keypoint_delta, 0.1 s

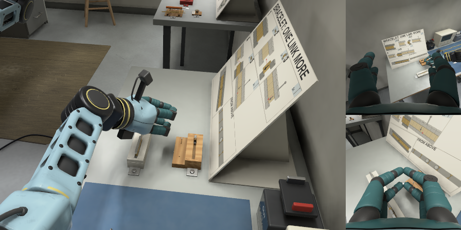R -2 441 583, 60 50 62, 72 0 -70, 0, tips 19 -7 131, 19 7 131, -19 8 131, -19 -8 131. L -171 135 838, 89 30 -36, -41 15 -90, 112, tips 19 66 131, 19 -66 131, -19 -66 131, -19 66 131. Base. Camera 527, 2 60 80, 100 -3 0

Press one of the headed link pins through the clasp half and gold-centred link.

R502500509459499527464499534t500501499i500498499m500498499r500502499 L500500500500500501500500501 B500500500
